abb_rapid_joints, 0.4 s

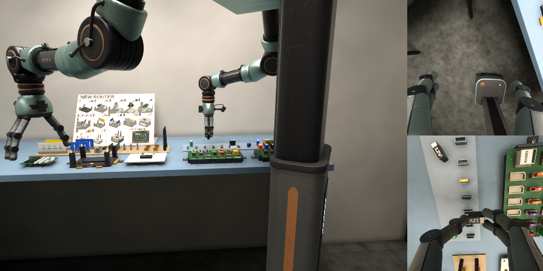R joints -8 31 86 31 -78 -124, 369 -430 87, 1 -1 -100, -53 85 -1, 23, tips 0 -20 145, 12 20 146, -12 20 146. L joints 24 0 69 0 -93 90, 545 237 155, 0 0 -100, 0 -100 0, 126, tips 0 75 145, 12 -74 147, -12 -74 147. Torso joints 937. Base. Camera -186 606 334, 48 -85 -21, -87 -49 -1
T_ROB_R: MoveAbsJ [-8.2,30.8,86.4,30.6,-78.0,-123.9], vmax, fine, tool0;
T_ROB_R: g_MoveTo 23.4;
T_ROB_R: Set_thumb [0.0,-20.1,145.4];
T_ROB_R: Set_index [11.5,20.3,146.3];
T_ROB_R: Set_middle [-11.5,20.4,146.2];
T_ROB_L: MoveAbsJ [23.6,0.0,69.3,0.0,-93.0,90.0], vmax, fine, tool0;
T_ROB_L: g_MoveTo 126.1;
T_ROB_L: Set_thumb [0.0,75.1,145.4];
T_ROB_L: Set_index [11.5,-74.1,146.5];
T_ROB_L: Set_middle [-11.5,-74.1,146.5];
Set_torso [936.9];
Set_base [0.0,0.0,0.0];

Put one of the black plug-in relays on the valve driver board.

T_ROB_R: MoveAbsJ [-26.9,31.8,101.0,29.5,-72.1,-116.9], vmax, fine, tool0;
T_ROB_R: g_MoveTo 8.5;
T_ROB_R: Set_thumb [0.0,-16.3,144.4];
T_ROB_R: Set_index [11.5,18.0,145.7];
T_ROB_R: Set_middle [-11.5,18.0,145.5];
T_ROB_L: MoveAbsJ [23.9,0.0,68.8,0.0,-92.7,90.0], vmax, fine, tool0;
Set_base [0.0,0.1,0.0];
